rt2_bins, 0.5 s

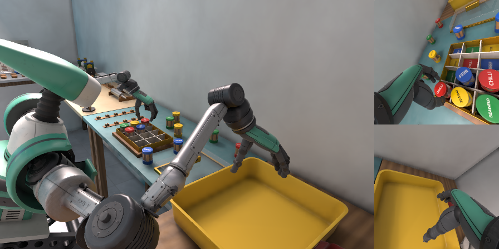R 550 -471 189, 0 0 -100, 87 -50 0, 96, tips 15 -12 123, 21 106 124, 4 106 125, -13 107 122, -28 104 102. L 575 244 73, 0 1 -100, -75 66 1, 46, tips 15 -16 125, 24 -77 126, 7 -77 125, -10 -41 63, -21 -39 58. Base. Camera 81 -819 541, 53 75 -39, 83 -56 4

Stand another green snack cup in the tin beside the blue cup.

0 128 128 128 128 128 128 0 128 128 128 128 128 128 128 128 128 128 128 128 128 128 128 189 116 155 128 128 128 114 128 131 128 128 125 128 128 125 128 128 129 129 128 128 129 128 128 128
